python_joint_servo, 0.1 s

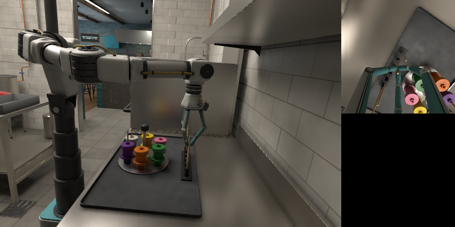R joints 81 37 -78 57 -100 92 18, 675 -264 136, 0 0 -100, -100 -2 0, 3, tips 0 -8 199, 6 3 200, -7 4 199. Torso joints 451. Base. Camera 639 -1026 462, -6 96 -26, 100 8 6
arm.servo_j([1.417, 0.643, -1.354, 0.987, -1.748, 1.597, 0.308])
arm.gripper.move(0.003)
arm.move_thumb(0.000, -0.008, 0.199)
arm.move_index(0.006, 0.003, 0.200)
arm.move_middle(-0.007, 0.004, 0.199)
torso.move(0.451)
base.move(0.000, 0.000, 0.000)

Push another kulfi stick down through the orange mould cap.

arm.servo_j([1.429, 0.643, -1.352, 0.988, -1.745, 1.611, 0.309])
arm.gripper.move(0.000)
arm.move_thumb(0.000, -0.006, 0.199)
arm.move_index(0.004, 0.002, 0.199)
arm.move_middle(-0.004, 0.003, 0.198)
